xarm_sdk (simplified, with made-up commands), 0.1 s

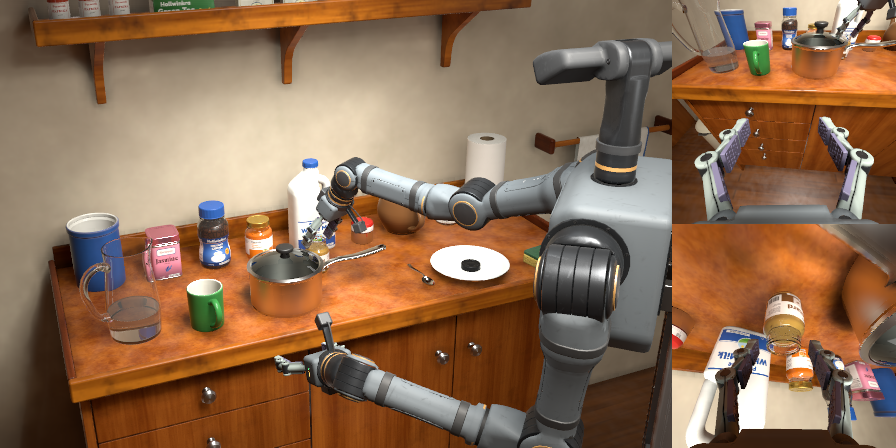R 753 -433 93, 48 -17 -86, 35 94 0, 66. L 572 45 77, 72 -60 -35, -64 -77 0, 88. Camera 4 1212 925, 36 -84 -40, -92 -39 -1
right.set_servo_cartesian([752.7, -433.0, 93.4, 179.8, 30.4, 159.5])
right.set_gripper_position(532)
left.set_servo_cartesian([572.4, 45.4, 77.2, 179.4, -69.8, -39.2])
left.set_gripper_position(708)

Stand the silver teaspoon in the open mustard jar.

right.set_servo_cartesian([736.9, -434.1, 116.6, 179.1, 28.4, 158.7])
left.set_servo_cartesian([572.2, 45.4, 77.3, 179.4, -69.8, -39.2])
